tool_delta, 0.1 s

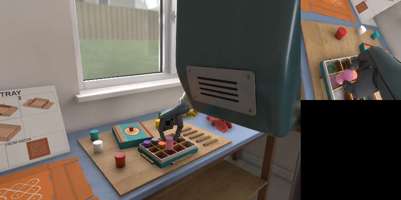R 69 324 659, -2 100 -2, -99 -1 15, 12, tips 15 29 124, 15 68 125, 7 44 63, -10 42 56, -22 42 51. Base. Camera 422, 0 26 97, 100 1 0

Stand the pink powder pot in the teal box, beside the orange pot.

R500499517499499501488t501508498i501492498m500500500r500499500l501499501 B500500500
